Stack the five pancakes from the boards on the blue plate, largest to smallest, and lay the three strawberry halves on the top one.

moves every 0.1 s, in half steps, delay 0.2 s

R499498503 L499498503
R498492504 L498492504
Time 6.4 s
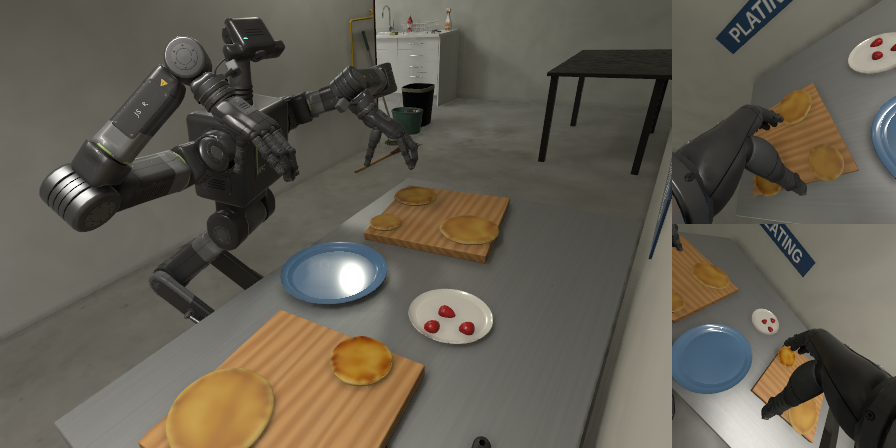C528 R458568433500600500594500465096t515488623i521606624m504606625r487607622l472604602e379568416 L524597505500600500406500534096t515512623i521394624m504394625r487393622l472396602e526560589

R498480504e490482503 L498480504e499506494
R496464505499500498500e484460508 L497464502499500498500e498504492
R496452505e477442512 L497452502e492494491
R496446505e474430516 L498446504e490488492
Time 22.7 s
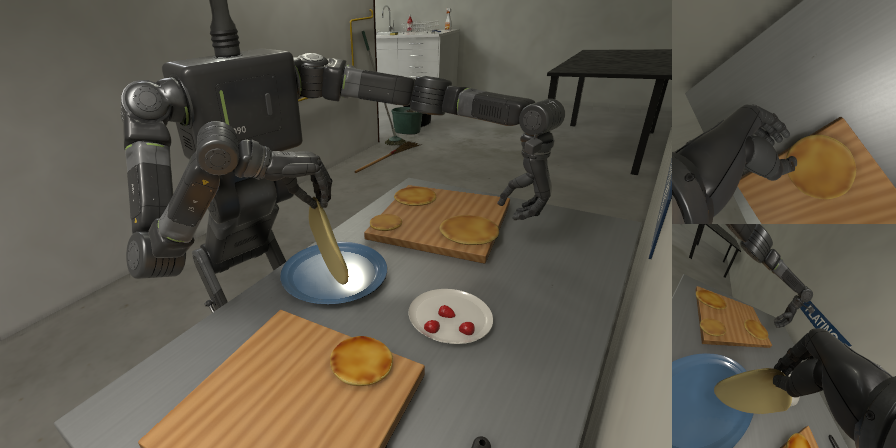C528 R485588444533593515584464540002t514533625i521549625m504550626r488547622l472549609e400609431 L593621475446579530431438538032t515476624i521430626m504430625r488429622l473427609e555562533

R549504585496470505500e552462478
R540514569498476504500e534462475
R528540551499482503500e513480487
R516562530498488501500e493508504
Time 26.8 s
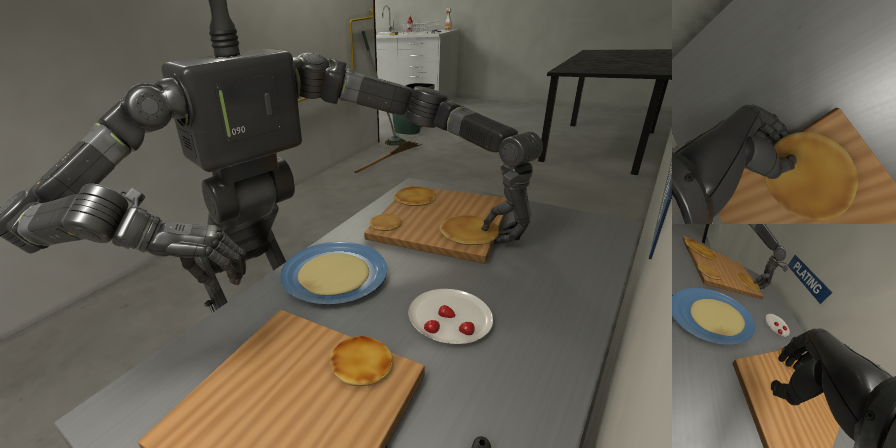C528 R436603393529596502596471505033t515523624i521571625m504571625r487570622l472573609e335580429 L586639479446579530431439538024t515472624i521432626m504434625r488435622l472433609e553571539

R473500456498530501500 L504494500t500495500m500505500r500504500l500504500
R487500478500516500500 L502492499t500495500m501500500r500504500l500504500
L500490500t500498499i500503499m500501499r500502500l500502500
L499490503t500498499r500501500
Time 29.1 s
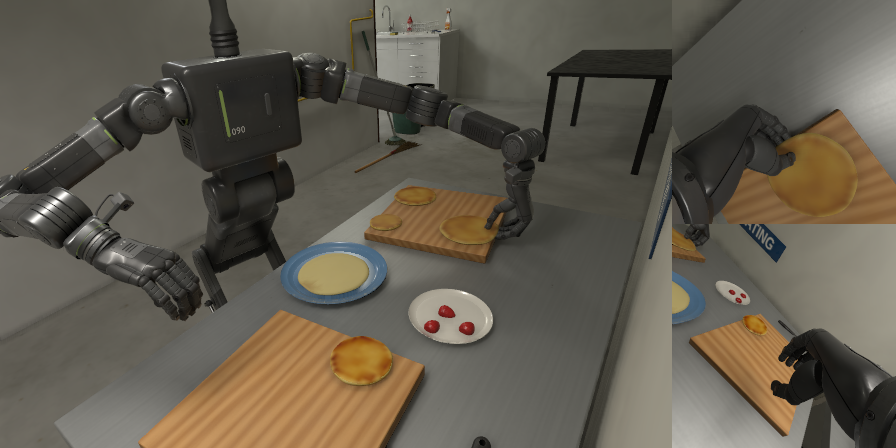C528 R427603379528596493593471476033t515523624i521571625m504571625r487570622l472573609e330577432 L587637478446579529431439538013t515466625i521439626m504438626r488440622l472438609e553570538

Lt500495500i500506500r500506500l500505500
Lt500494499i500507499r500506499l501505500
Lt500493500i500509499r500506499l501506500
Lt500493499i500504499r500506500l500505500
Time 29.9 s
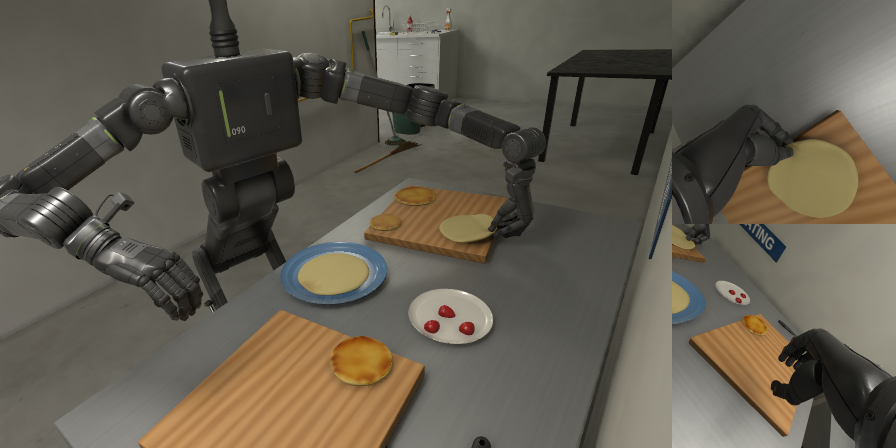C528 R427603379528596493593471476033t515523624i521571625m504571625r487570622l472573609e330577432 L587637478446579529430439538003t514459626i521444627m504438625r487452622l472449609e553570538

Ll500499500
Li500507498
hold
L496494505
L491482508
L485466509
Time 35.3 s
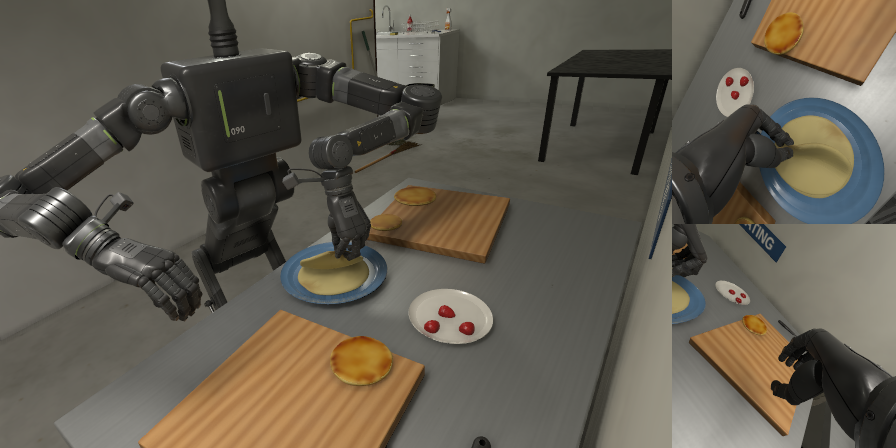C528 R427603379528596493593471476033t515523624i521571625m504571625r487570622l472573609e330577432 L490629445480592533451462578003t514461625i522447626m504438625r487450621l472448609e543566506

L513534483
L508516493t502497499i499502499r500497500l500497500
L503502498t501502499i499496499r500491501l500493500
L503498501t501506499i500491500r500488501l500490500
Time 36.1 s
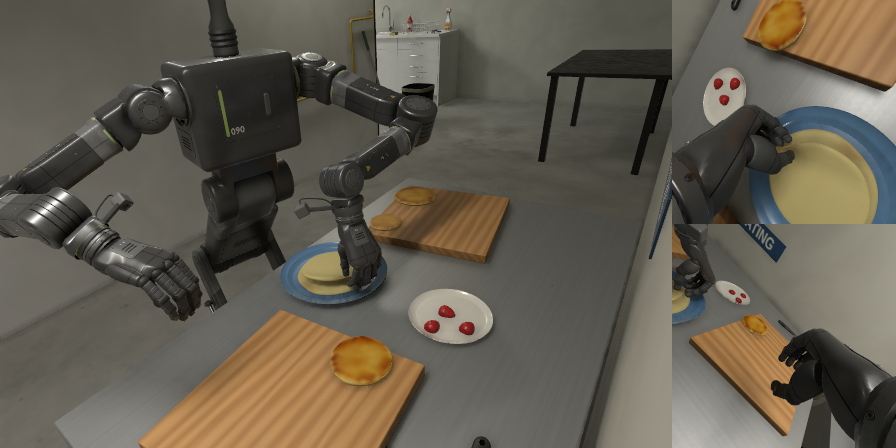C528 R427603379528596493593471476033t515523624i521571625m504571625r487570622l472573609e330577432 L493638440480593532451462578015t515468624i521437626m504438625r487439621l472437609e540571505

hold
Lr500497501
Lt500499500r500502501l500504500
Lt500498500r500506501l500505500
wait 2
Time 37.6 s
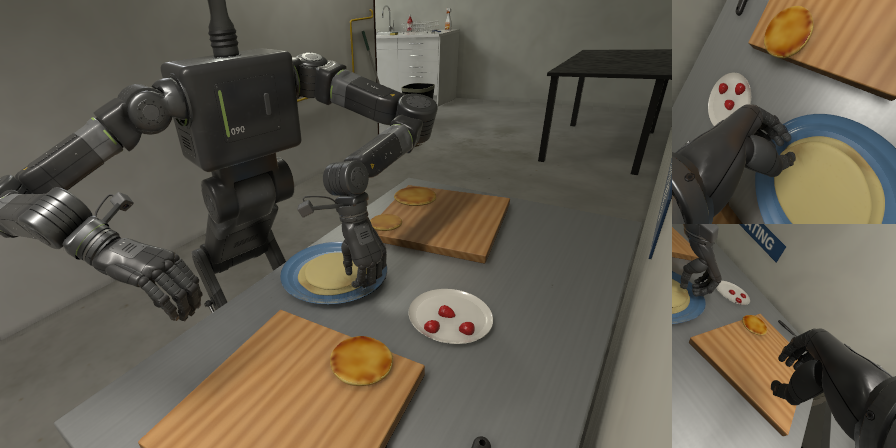C528 R427603379528596493593471476033t515523624i521571625m504571625r487570622l472573609e330577432 L497633435480593532451462578020t515471624i521436625m504436625r488435621l472434609e540568504

L513430483
L508452493
L503474498l500499500
L501492502
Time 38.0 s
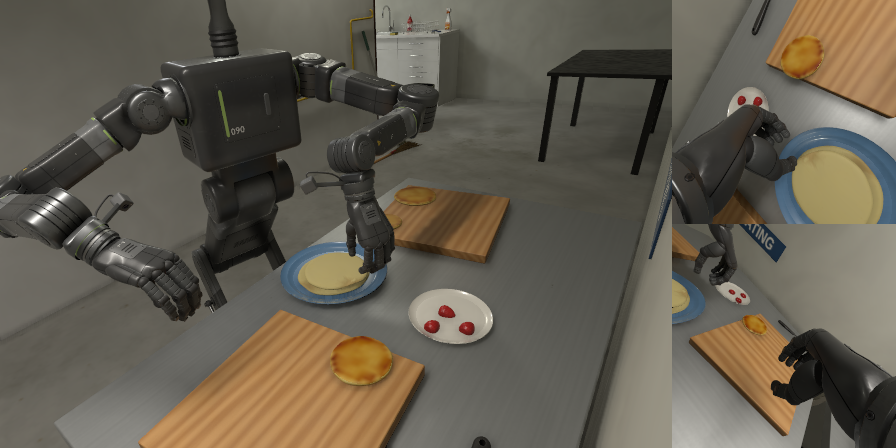C528 R427603379528596493593471476033t515523624i521571625m504571625r487570622l472573609e330577432 L500619430480593532451462578031t515476624i521430625m504430625r488429621l472428609e541561501

hold
L501498502
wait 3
B500496506
B499490516
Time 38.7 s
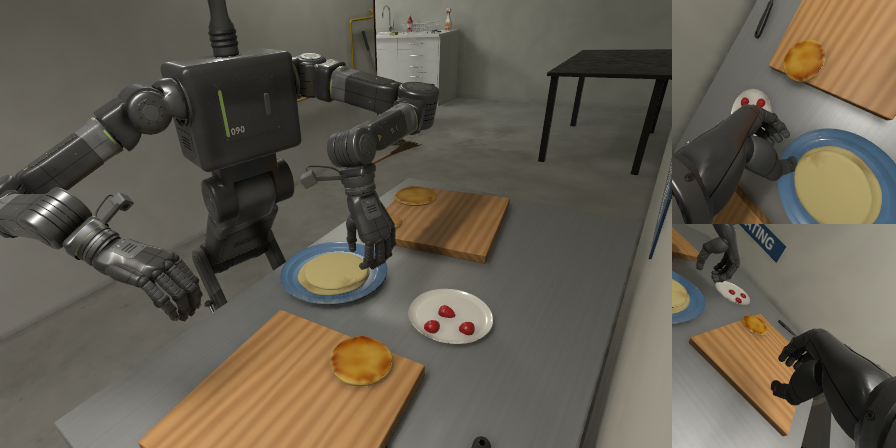C528 R427603379528596493593471476033t515523624i521571625m504571625r487570622l472573609e330577432 L500618430480593532451462578032t515477624i521430625m504430625r488429621l472427609e541561501

B498482528
B498475538
B498469548
B497464556
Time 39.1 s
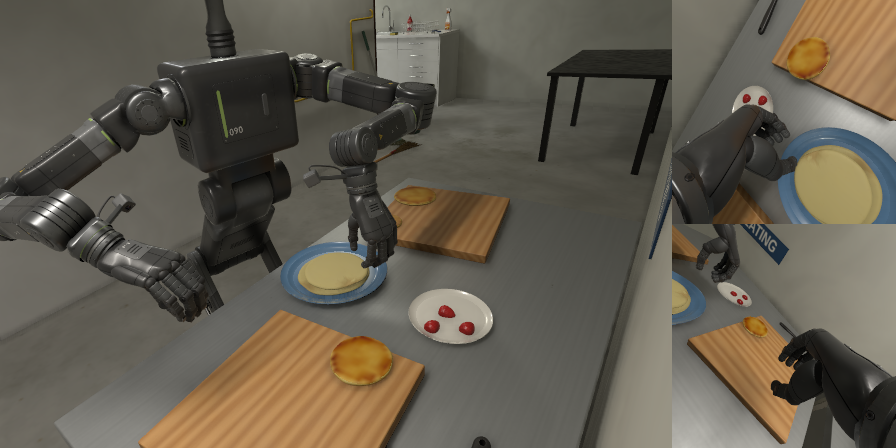C528 R432603377528596495594471481033t515523624i521571625m504571625r487570622l472573609e331577421 L501618432478593531446462575032t515477624i521430625m504430625r488429621l472427609e536561506

B497459564
B498455569
B498452574
B498451577
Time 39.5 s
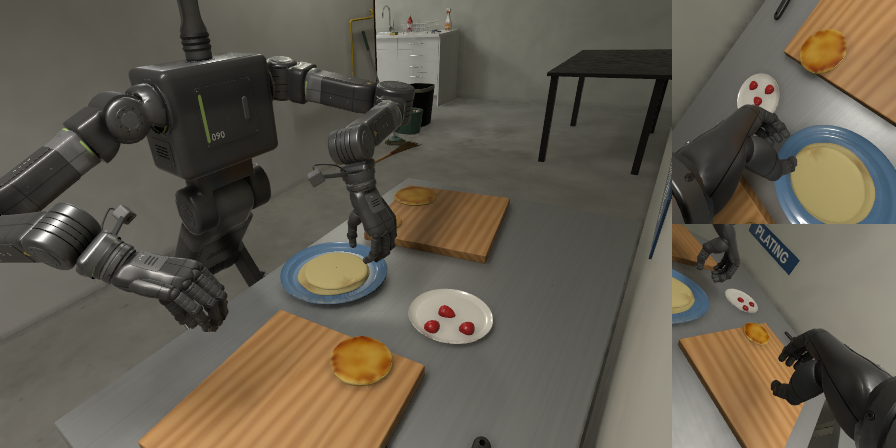C528 R443603370529596500596471498033t515523624i521571625m504571625r487570622l472573609e337577394 L501618436473593526433462564032t515477624i521430625m504430625r488429621l472427609e522561516

B498450578
B498451576
B498452575
B498455571
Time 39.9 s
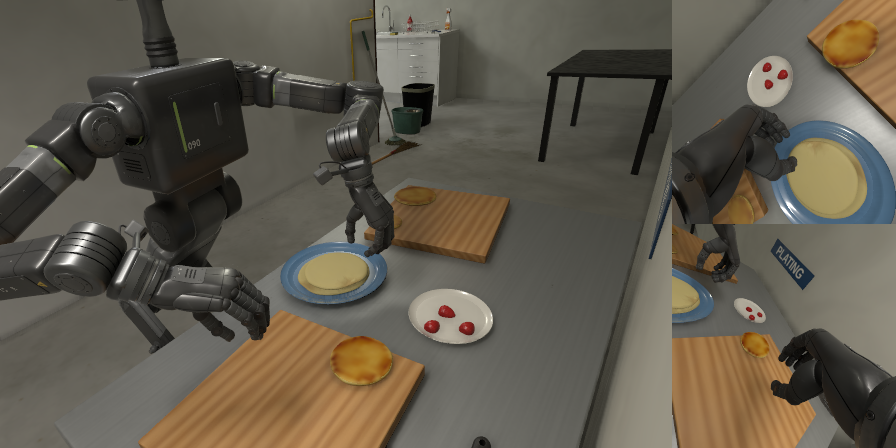C528 R460603363528596507594471520033t515523624i521571625m504571625r487570622l472573609e352577362 L501618442468593520420462547032t515477624i521430625m504430625r488429621l472427609e503561525

B498459564
B498463558
B498469549
B498475539
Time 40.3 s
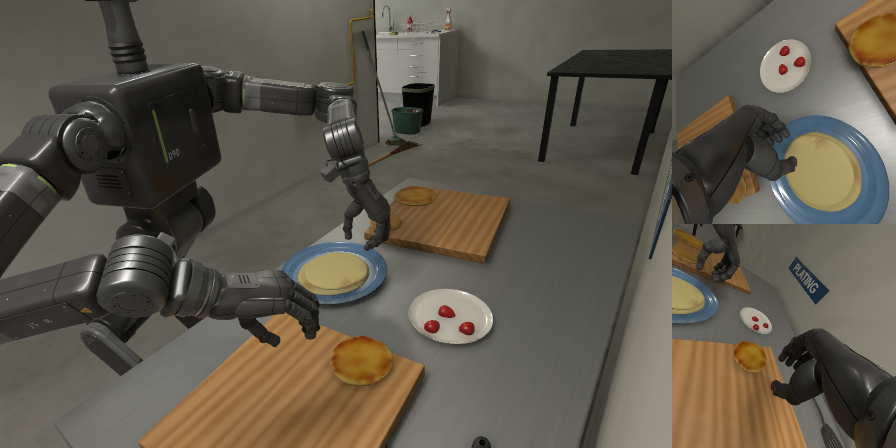C528 R476603362526596512587471539033t515523624i521571625m504571625r487570622l472573609e370577339 L500618447465593512412462530032t515477624i521430625m504430625r488429621l472427609e485561529

B498481528
B499489517
hold
hold
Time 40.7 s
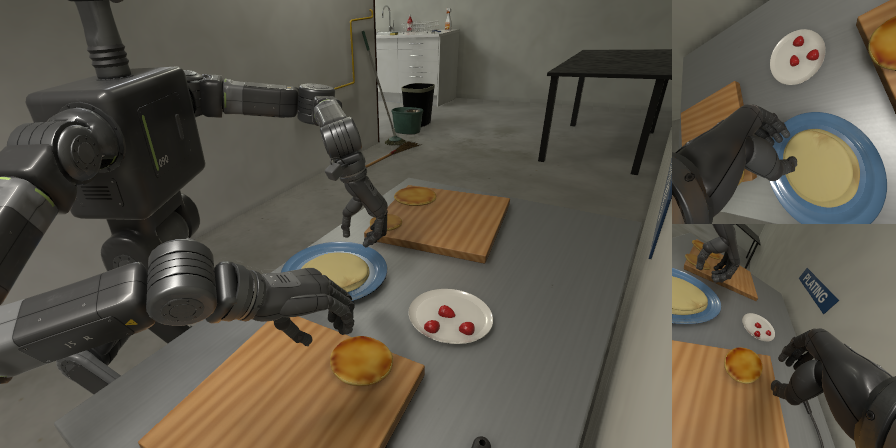C528 R485603362525596515582471549033t515523624i521571625m504571625r487570622l472573609e379577329 L499618449463593509410462520032t515477624i521430625m504430625r488429621l472427609e477561529

hold
hold
hold
hold
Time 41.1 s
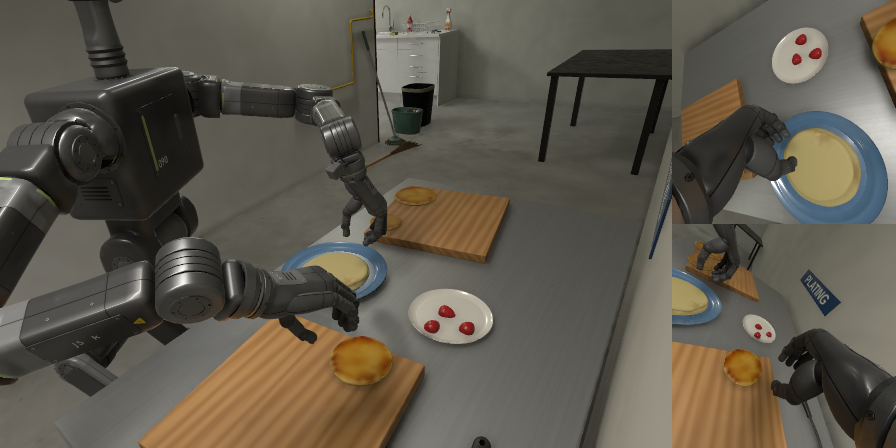C528 R485603363525596515582471549033t515523624i521571625m504571625r487570622l472573609e379577330 L500618450463593508409462520032t515477624i521430625m504430625r488429621l472427609e477561529

hold
hold
L499498505
L501496518500500496500
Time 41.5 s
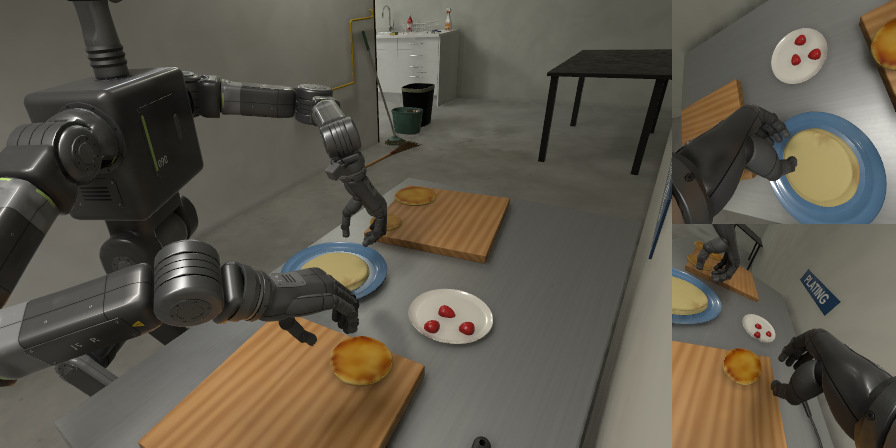C528 R485603362525596515582471549033t515523624i521571625m504571625r487570622l472573609e379577330 L499618449463593508409462520032t515477624i521430625m504430625r488429621l472427609e477561529

L508494537498498489500
L516490572495496480500
L524488605492494472500
L527488626494494466500e454490624
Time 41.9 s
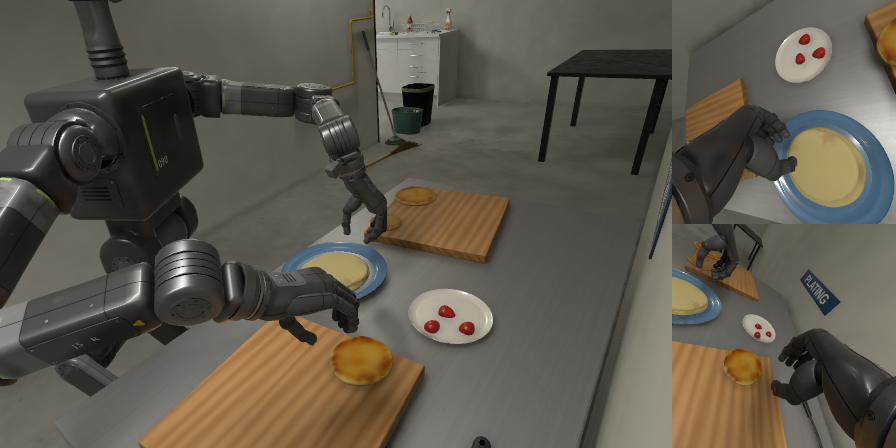C528 R485603362525596515582471549033t515523624i521571625m504571625r487570622l472573609e379577330 L501617455468595507407468519032t515477624i521430625m504430625r488429621l472427609e475560537

L529490632494492464500e441490622
L530492634493492462500e426494620
L532496637493492462500e412498614
L533498635496494463500e407500601
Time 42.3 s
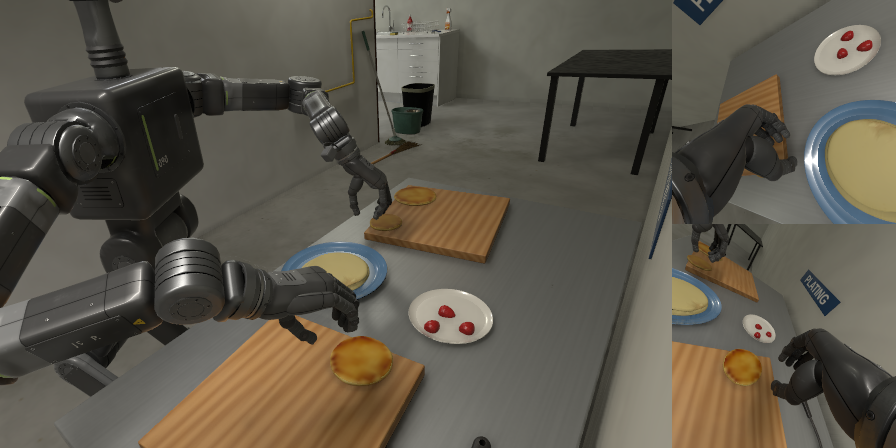C528 R485603362525596515582471549033t515523624i521571625m504571625r487570622l472573609e379577330 L508616481493600501401493515032t515477624i521430625m504430625r488429621l472427609e463559564

L531502636496492463500e402498590
L532502637496492463500e401494576
L534504636498492462500e406494562
L535508635497492460500e416496546
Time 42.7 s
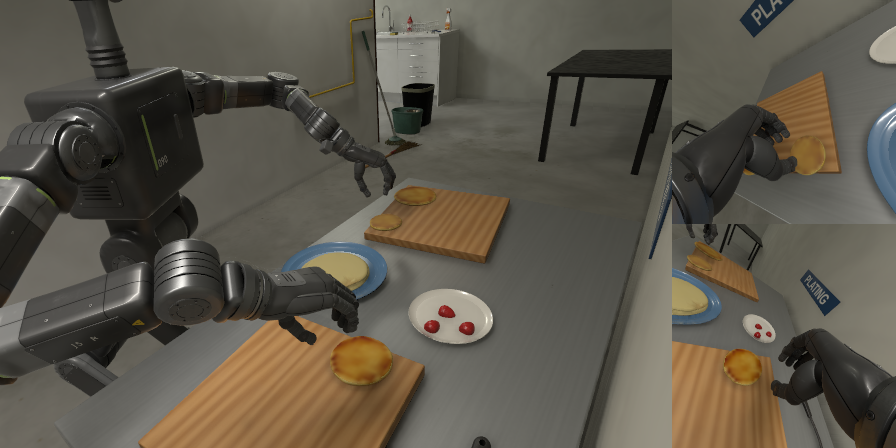C528 R485603362525596515582471549033t515523624i521571625m504571625r487570622l472573609e379577330 L517615510521598498403522509032t515477624i521430625m504430625r488429621l472427609e442558584

L534514634497492460500e429498534
L532518626499494463500e446498523
L527520610499494468500
L520516579500496477500
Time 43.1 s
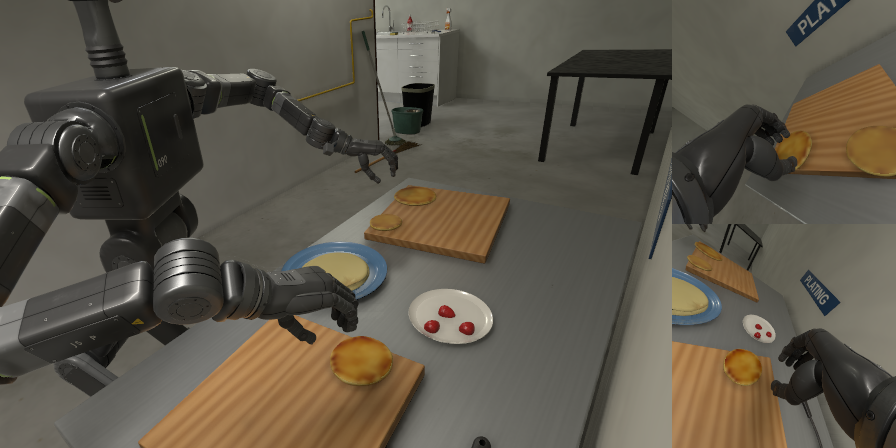C528 R485603362525596515582471549033t515523624i521571625m504571625r487570622l472573609e379577330 L525617539548587498413548503032t515477624i521430625m504430625r488429621l472427609e426557592

L514510550500498484500
L509504523
L503500505501498497500
hold
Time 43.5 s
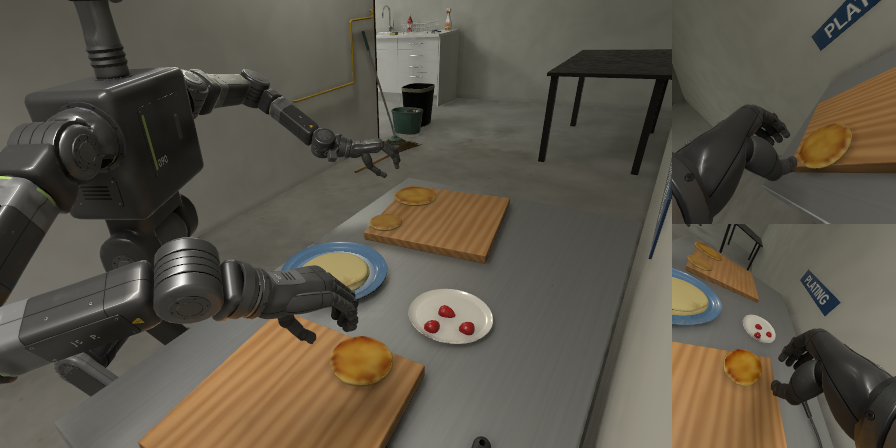C528 R485603363525596515582471549033t515523624i521571625m504571625r487570622l472573609e379577330 L529621555561579499421561501032t515477624i521430625m504430625r488429621l472427609e424558593

hold
hold
hold
hold
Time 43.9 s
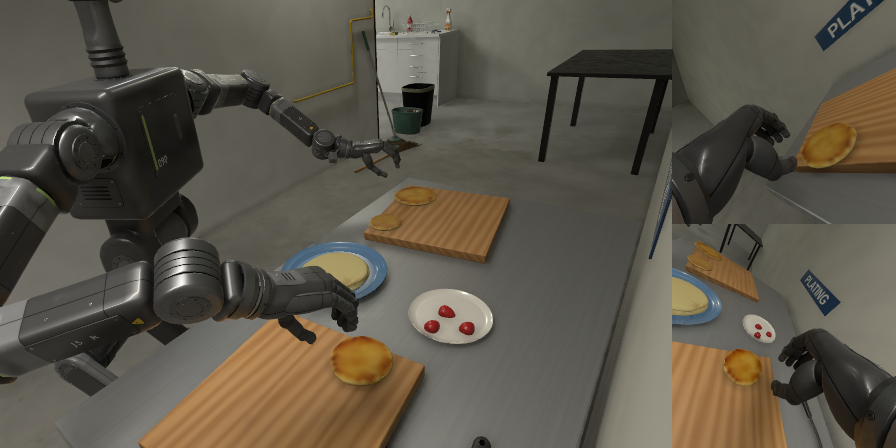C528 R485603363525596515582471549033t515523624i521571625m504571625r487570622l472573609e379577330 L529621555561579499421561501032t515477624i521430625m504430625r488429621l472427609e424559593

L500498500
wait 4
L503500498
hold
L502498499
hold
hold
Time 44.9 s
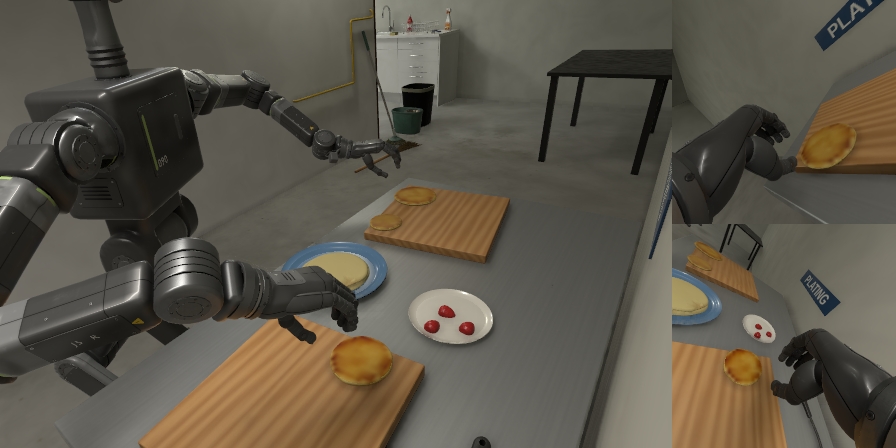C528 R485603363525596515582471549033t515523624i521571625m504571625r487570622l472573609e379577330 L530621554561579499421561501032t515477624i521430625m504430625r488429621l472427609e424559593

L507522496
L515546493
L518562491500502500500
L518564491
L515556491
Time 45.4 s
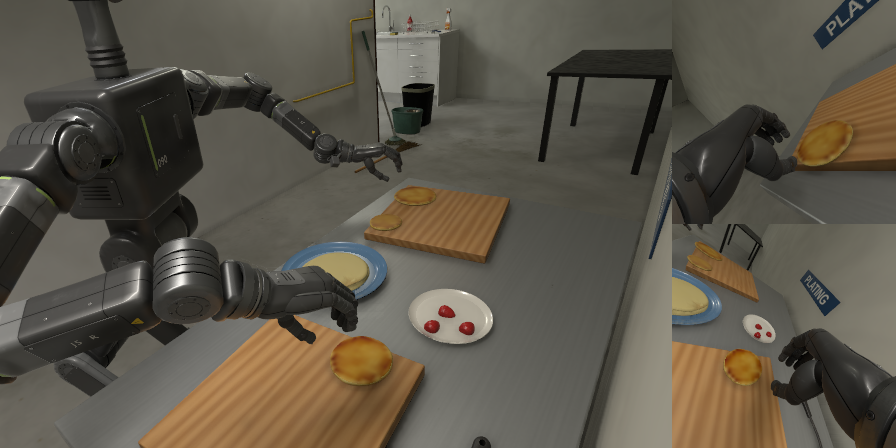C528 R485603362525596515582471549033t515523624i521571625m504571625r487570622l472573609e379577330 L532627554562579499421562501032t515477624i521430625m504430625r488429621l472427609e428564590

L514542492e524526481
L515524491e523516484
L520508490t500498500i500502500m500503500r500502500l500503500
L512502493i500501500m500501500r500503500
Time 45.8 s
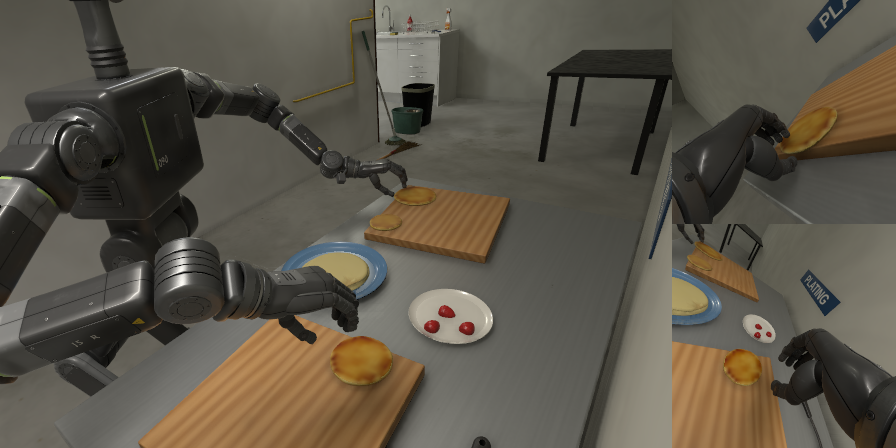C528 R485603363525596515582471549033t515523624i521571625m504571625r487570622l472573609e379577330 L535638552562579499421562501032t515477624i521430625m504430625r488429621l472427609e433570586

L502500496r500505500l500505500
L496500500t500501500i500504500m500504500
L496498500t500499500i500501500m500501500r500504500l500504500
L496496500m500501500r500503500l500503500
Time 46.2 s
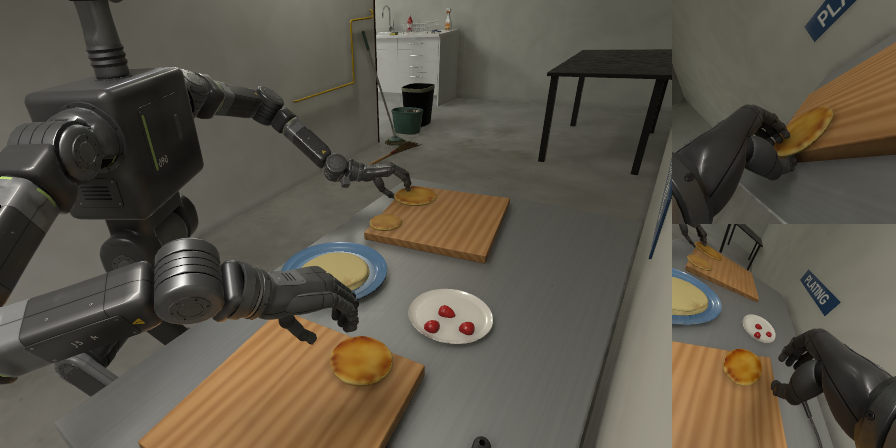C528 R485603362525596515582471549033t515523624i521571625m504571625r487570622l472573609e379577330 L537639550562579499421562501029t515475624i521431625m504431625r488433621l472431609e434571585

L495494499t500498500r500503500l500503500
L495494499t500496500i500504500m500505500r500503500l500504500
L496494500t500493500i500507500r500504500l500506500
L498492501t500490500i500510500m500505500r500504500
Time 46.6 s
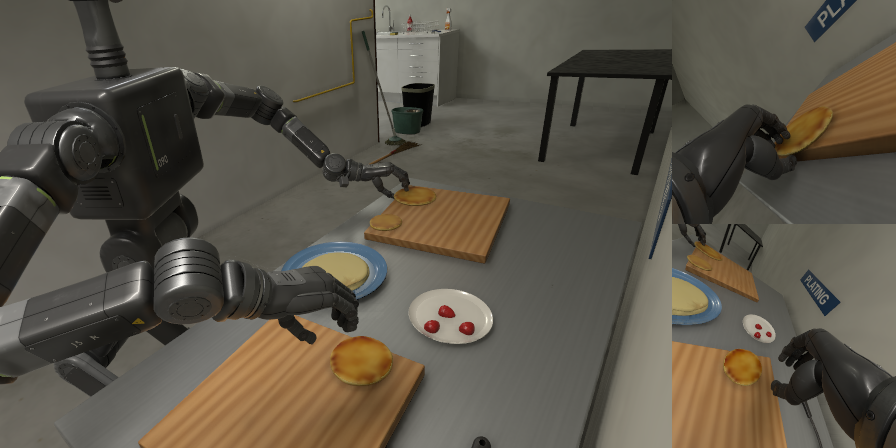C528 R485603362525596515582471549033t515523624i521571625m504571625r487570622l472573609e379577330 L536638550561579499421561501027t515474624i521432625m504433625r488437621l472435609e433570586

L499492498t500496500i500505500m500505500r500504500
L499494498t500496500i500504500m500505500
L500496500t501498500i500501500m500501500r500505500l500503500
Li500502500l500504500
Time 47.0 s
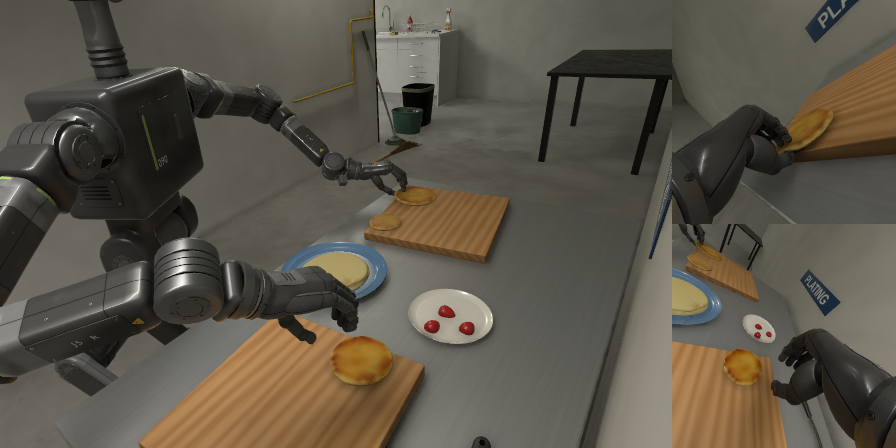C528 R485603363525596515582471549033t515523624i521571625m504571625r487570622l472573609e379577330 L535637550561579499421562501012t514467624i521441625m504440626r488442621l472441609e433569586

Lt501498499m500500499r500504500l501504500
Li500502499
hold
Lm500501500r500501500
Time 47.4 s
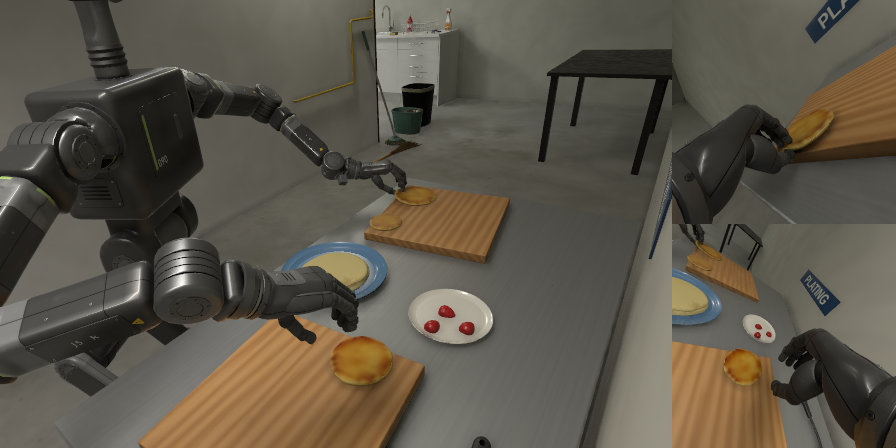C528 R485603362525596515582471549033t515523624i521571625m504571625r487570622l472573609e379577330 L535637550562579499421562501007t515465624i521443625m504442625r488448621l473445609e433569586

Lt500499500
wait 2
Lr500499500
Lt500501500i500498500m500498500r500495500l499496500
Lt500503500i500495500m500497500r500491500l500494500
Lt500504500m500497500r500491500
Lt500503501i500497501l500494500
hold
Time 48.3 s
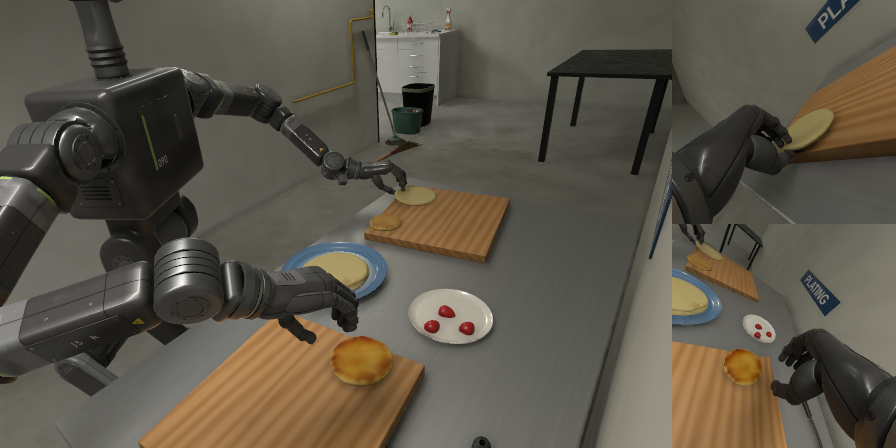C528 R485603362525596515582471549033t515523624i521571625m504571625r487570622l472573609e379577330 L535637550562579499421562501013t515467624i521440625m504439625r488440621l473440609e433569586

Lt500495500i500504500m500504500r500504500l500506500
Lt500493500i500506500l500506500
Lt500493500i500506500m500504501r500504500l500506500
Lt500494500i500505500m500505500r500505500l500506500
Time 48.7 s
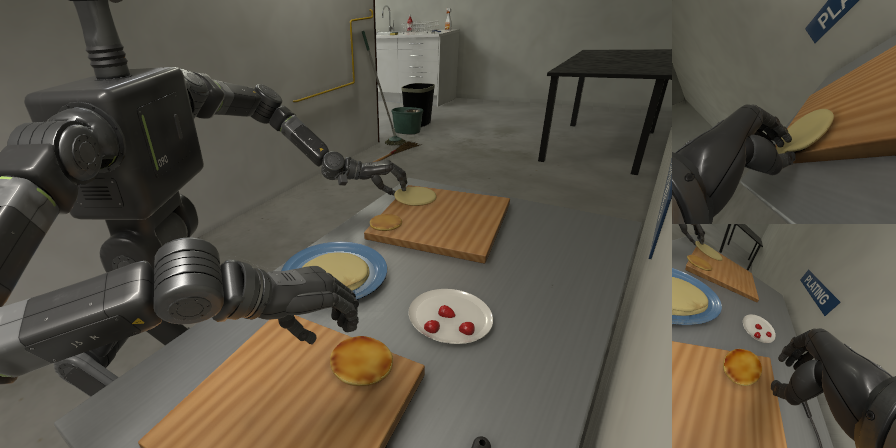C528 R485603362525596515582471549033t515523624i521571625m504571625r487570622l472573609e379577330 L535637550562579499421562501009t515466625i521442626m504441625r488441621l472442610e433569586

Lt500493500i500506500m500505500l500506500
Lt501493499i500507499m500506499r500505500l500506499
Lt501494499i500508498m500506499r500505500
Lt501497499m500506500r500505500l500502500
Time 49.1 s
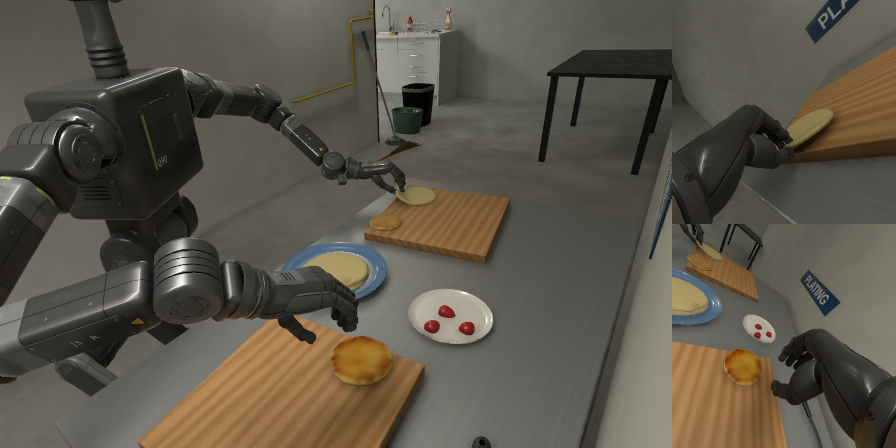C528 R485603362525596515582471549033t515523624i521571625m504571625r487570622l472573609e379577330 L535637550562579499421562501001t514462626i522446627m504446626r488446621l472449609e432569586

Li499506498m500506500r500505500
Lt501493498i499503499m500501499r500504500
Li499503499m500501498
Lt501492498
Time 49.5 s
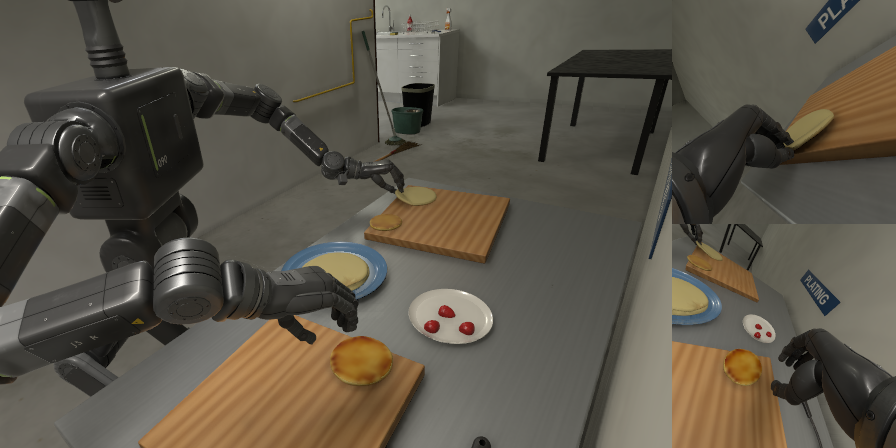C528 R485603362525596515582471549033t515523624i521571625m504571625r487570622l472573609e379577330 L535636550562579499421562501000t514463626i522448626m504449627r487452622l472451609e433569586

Li499504499
hold
hold
L507486496
L512472493502498499500
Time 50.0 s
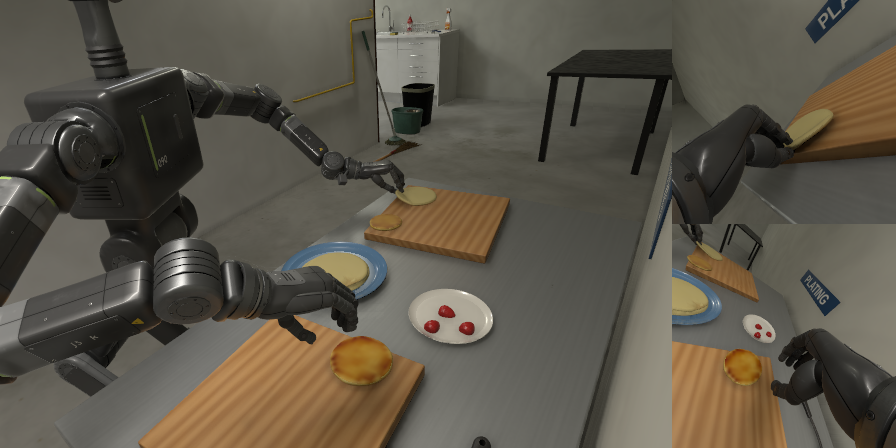C528 R485603362525596515582471549033t515523624i521571625m504571625r487570622l472573609e379577330 L535637550561579499421561501000t514462626i521447626m503448626r488453622l472451609e433569586

L520452490
L522442489500500500500
L520438490
L515442491
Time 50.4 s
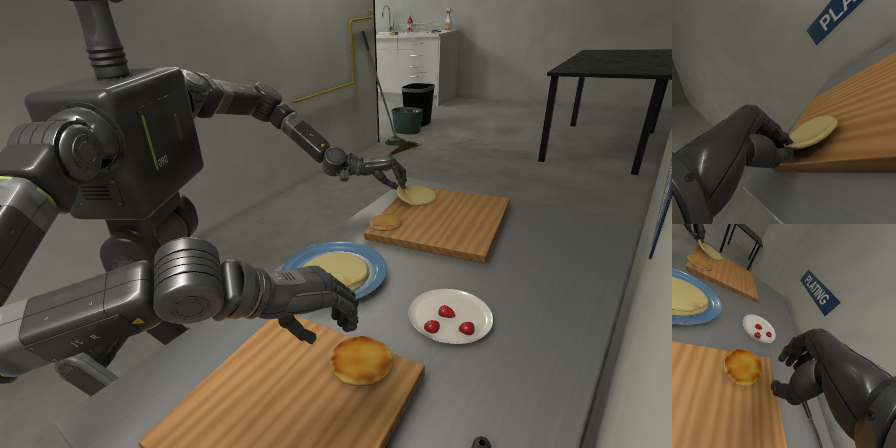C528 R485603363525596515582471549033t515523624i521571625m504571625r487570622l472573609e379577330 L538630549562579500421562501000t513462626i521448626m503449626r488453622l472451609e433566587

L512450493
L510460494
L505476497
L502490499
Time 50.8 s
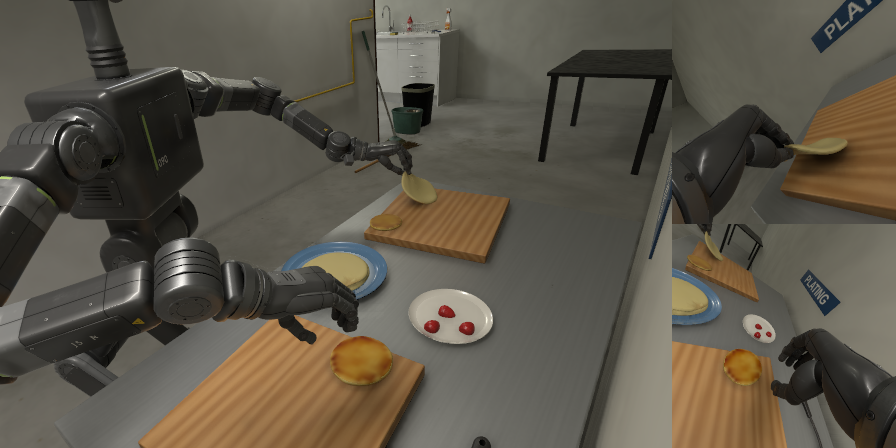C528 R485603362525596515582471549033t515523624i521571625m504571625r487570622l472573609e379577330 L541619547562579499421562501000t513462626i521448626m503449626r488453622l472451609e433563588

hold
hold
hold
L502480499
L505458497
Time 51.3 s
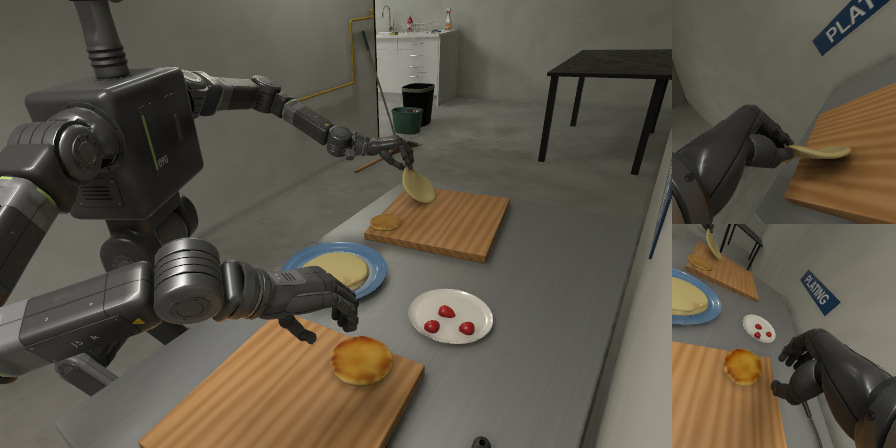C528 R485603362525596515582471549033t515523624i521571625m504571625r487570622l472573609e379577330 L542617547562579499421562501000t513462626i521448626m503449626r488453622l472451609e433562588

L505430490500502500500e500464507
L502418476499506503500e498460508
L489428460500512504500
L475456443501516506500
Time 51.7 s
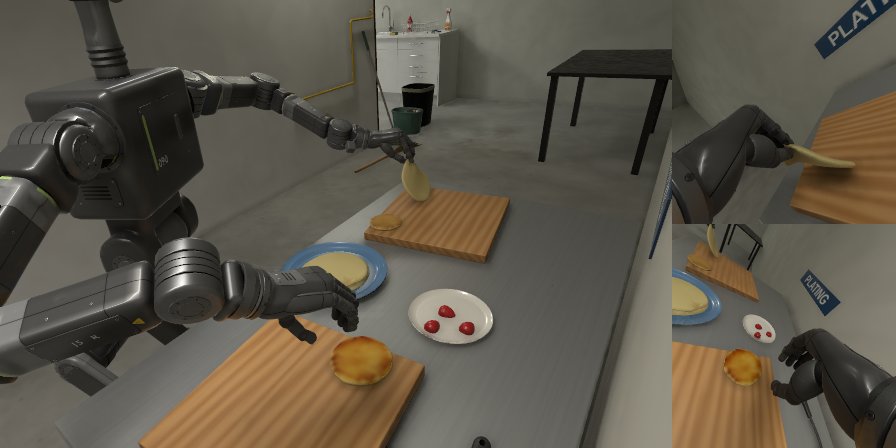C528 R485603363525596515582471549033t515523624i521571625m504571625r487570622l472573609e379577330 L543606545562579499421562502000t513462626i521448626m503449626r488453622l472451609e433556589

L462478422500522507500
L450492406501526509500
L443498394502528511500
L440498386502530511500
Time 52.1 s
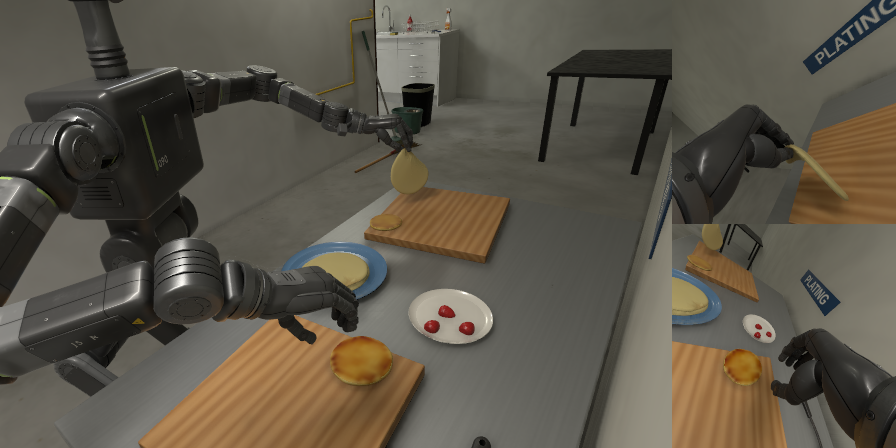C528 R485603363525596515582471549033t515523624i521571625m504571625r487570622l472573609e379577330 L535598528556582490419557515000t513462626i521448626m503448626r488453622l472451609e433554590

L438498383503532512500e532492483
L438498386505532511500e537492480
L438496383505532511500e544494476
R500500500 L439500385505530511500e554496465
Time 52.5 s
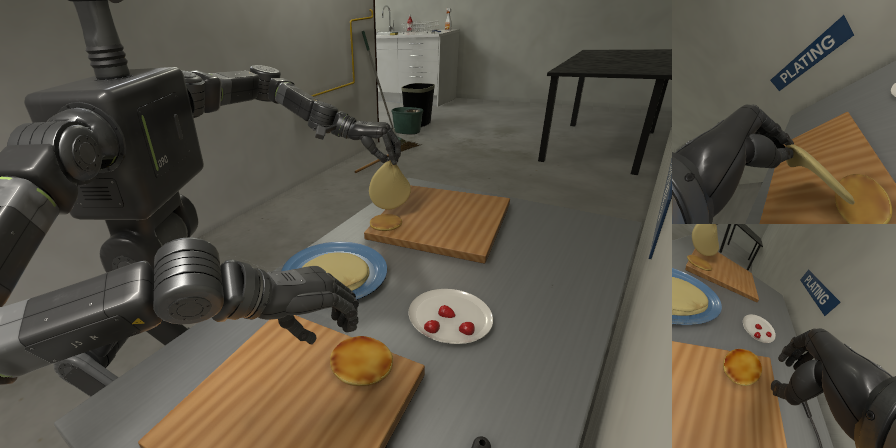C528 R485603362525596515582471549033t515523624i521571625m504571625r487570622l472573609e379577330 L523598506547586481420550533000t513462626i521448626m503448626r488453622l472451609e439553587

L438498383506532510500
L438498386506532510500
L438496383505532509500
L437498381505530509500e573488428
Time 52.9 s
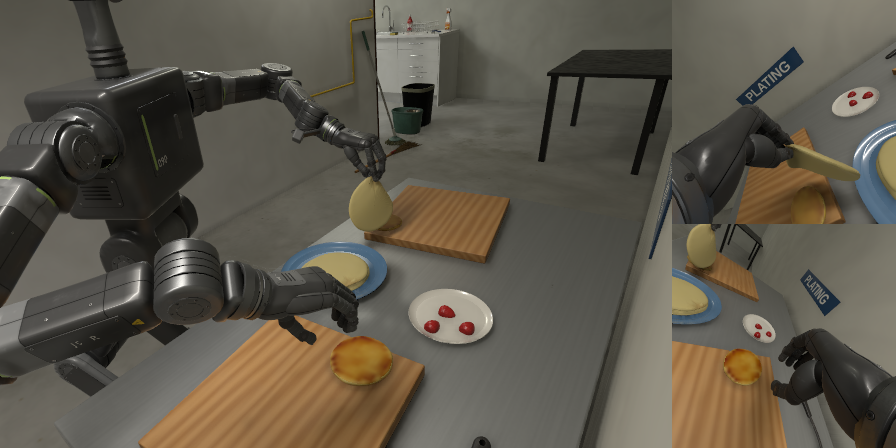C528 R485603362525596515582471549033t515523624i521571625m504571625r487570622l472573609e379577330 L509598481535591476426542553000t513462626i521448626m503448626r488453622l472451609e451552578

L441498388507528508500e570484422
L443498394509528506500e563486419
L450498411507526508500e550488428
L457502425506522506500e540492431
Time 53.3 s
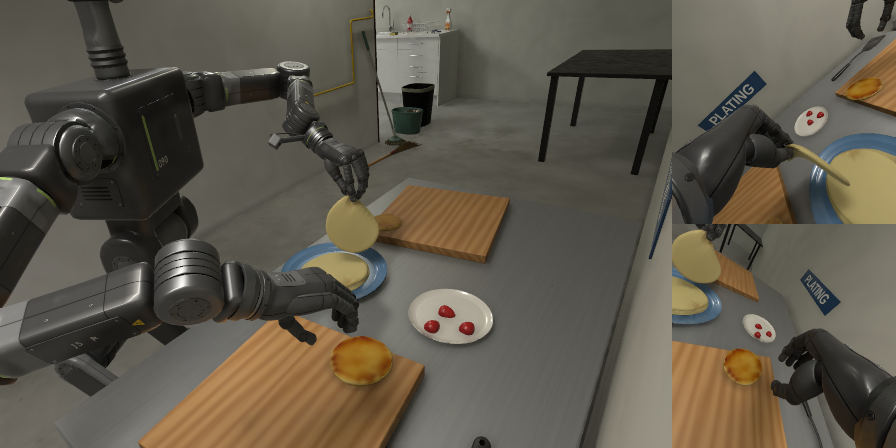C528 R485603362525596515582471549033t515523624i521571625m504571625r487570622l472573609e379577330 L495598455524594474438535570000t513462626i521448626m503448626r488453622l472451609e466550561

L468518444504514502500e529506447
L479538469501510502500
L485546514501506502500
L490546557
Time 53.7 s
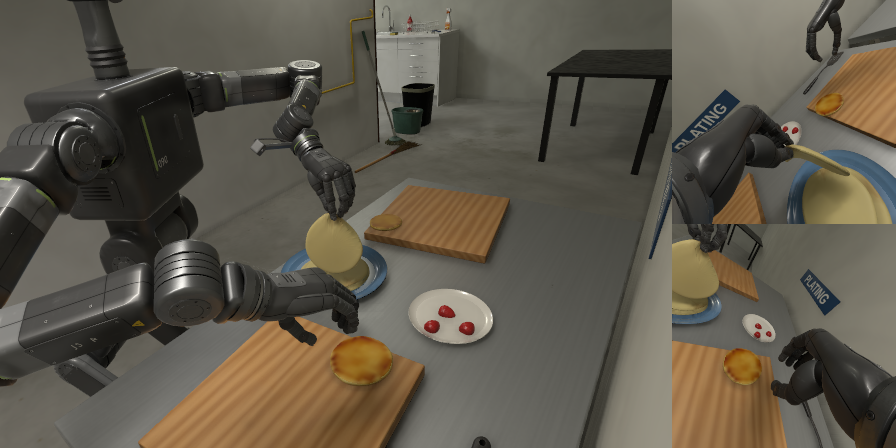C528 R485603362525596515582471549033t515523624i521571625m504571625r487570622l472573609e379577330 L487601440517595476447530579000t513462626i521448626m503448626r488453622l472451609e472551550

L492552575
L493562577
L494570571
L495572564e456530548
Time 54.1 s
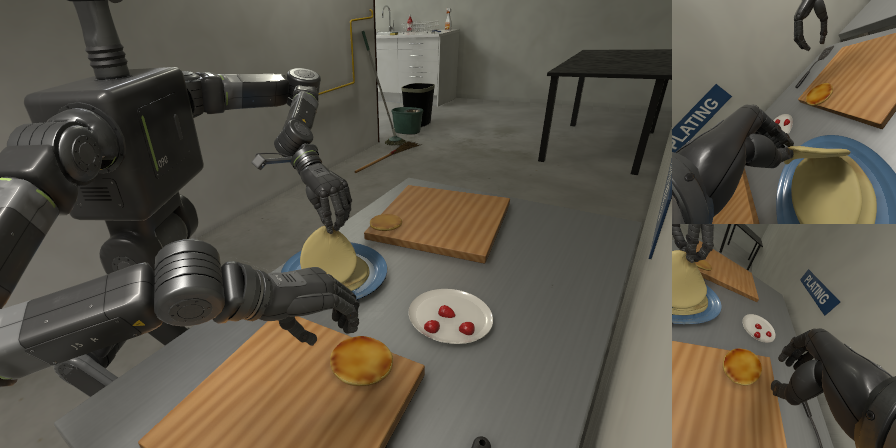C528 R485603362525596515582471549033t515523624i521571625m504571625r487570622l472573609e379577330 L485613451516596476448529580000t513462626i521448626m503448626r488453622l472451609e464559562

L496574559
L496570551
L498554539
L500532523
